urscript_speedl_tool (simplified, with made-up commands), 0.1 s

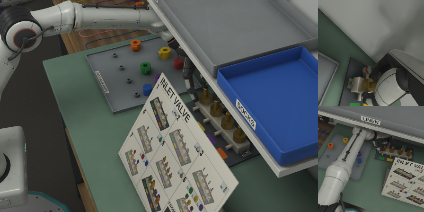R 121 1068 1211, 4 90 -44, 100 -2 6, 26, tips 21 33 177, 22 98 178, 9 62 98, -14 57 87, -31 56 78. Base. Camera 1130, -2 68 74, 100 3 0

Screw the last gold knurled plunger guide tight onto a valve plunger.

speedl(in_tool([0.000, 0.000, 0.000, -0.45, 0.02, -1.00]), a=5)
rq_move(208)
set_thumb([0.000, 0.000, 0.000])
set_index([0.000, 0.000, 0.000])
set_middle([0.000, 0.000, 0.000])
set_ring([0.002, -0.006, 0.015])
set_little([0.000, 0.000, 0.000])
set_base([0.000, 0.000, 0.00])
